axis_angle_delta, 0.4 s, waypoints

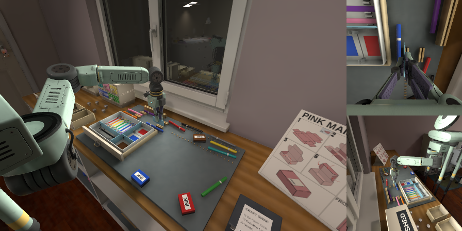R 735 113 79, 1 1 -100, 100 0 1, 2. Base. Camera 207 -396 563, 67 51 -54, 61 -79 0

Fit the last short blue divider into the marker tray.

position: -8.6 1.9 3.0; rotation: -0.54 0.84 0.02 0.2; gripper: 0.0
base: 0.0 0.0 0.0
